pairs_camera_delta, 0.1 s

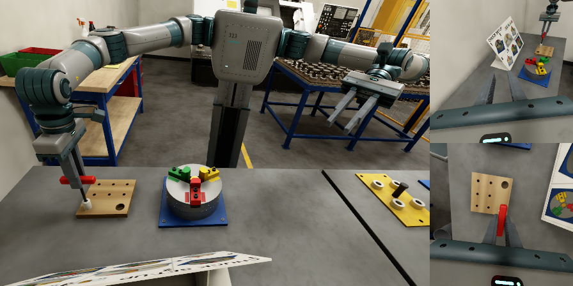R -367 101 553, -11 82 56, 11 57 -81, 17. L 315 -46 521, -69 70 -20, -65 -48 58, 32. Base. Camera 567, 12 -82 -56

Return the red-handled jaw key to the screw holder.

R: position x=-1 y=+10 z=+7 rotation rx=-0.1 ry=-0.1 rz=+0.1 grip=-17 | L: position x=+0 y=+0 z=+0 | base forward=+0 left=+0 turn_left=+0.0
